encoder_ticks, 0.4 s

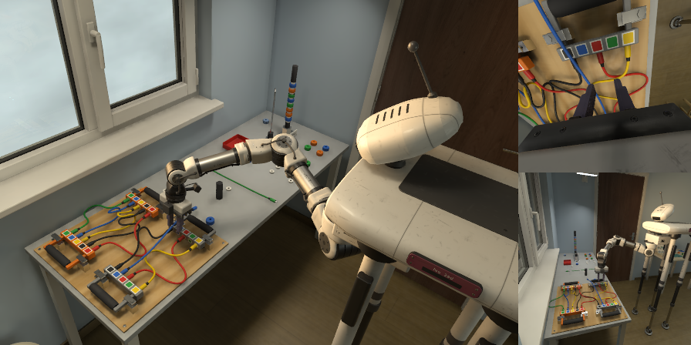R joints 33 104 -102 90 -72 74 144, 792 123 137, 1 9 -100, -100 2 -1, 34. Torso joints 581. Base. Camera 7 824 1155, 43 -68 -60, -81 -59 7
2425,3237,886,3070,1226,2887,3685,34,581,0,0,2048

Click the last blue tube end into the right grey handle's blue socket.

2623,3208,896,3154,1222,2863,3563,34,581,0,0,2048
